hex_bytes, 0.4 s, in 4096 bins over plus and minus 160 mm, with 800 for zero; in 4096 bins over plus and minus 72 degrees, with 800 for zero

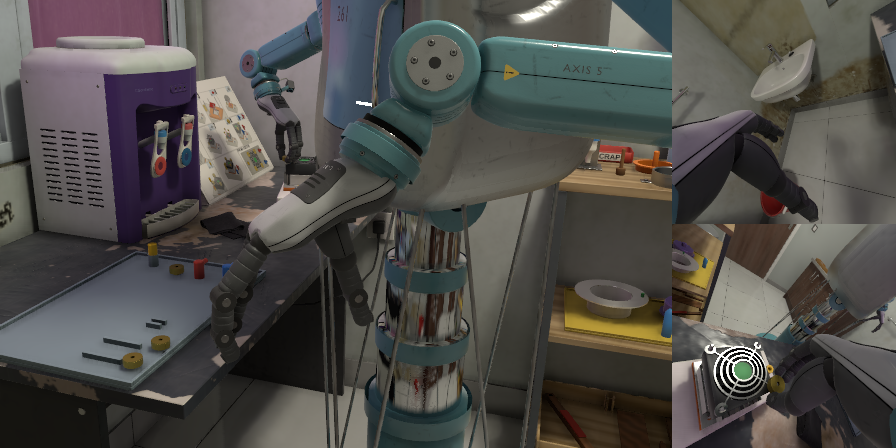R -107 320 1503, 0 100 0, 54 0 -84, 26, tips 15 26 125, 23 67 125, 6 67 125. L -27 241 483, 0 100 0, 90 0 43, 96, tips 15 12 123, 21 -106 124, 4 -106 125. Base. Camera 1163, 1 31 95, 100 -2 0

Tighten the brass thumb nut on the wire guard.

7FE8017FC800800810F3A8068387F18007D88008007C4801800800800800800800000800800800800800800800800800800800800
